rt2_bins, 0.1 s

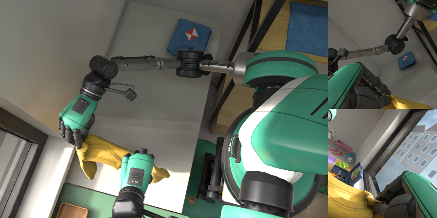R 517 93 457, 12 52 -84, 23 81 54, 0, tips 19 42 125, 22 57 127, 4 46 125, -13 47 122, -28 49 109. L 315 102 454, 3 -33 -94, -8 94 -33, 0, tips 16 -41 124, 22 -52 126, 4 -48 125, -12 -47 122, -28 -49 109. Base. Camera 247 195 1199, 8 -32 -94, -97 -24 0

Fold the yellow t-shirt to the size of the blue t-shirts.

0 129 132 132 132 126 128 255 128 128 128 128 128 128 128 128 128 128 128 128 128 128 128 129 133 132 128 128 128 255 128 128 128 128 128 128 128 128 128 128 128 128 128 128 128 128 128 128
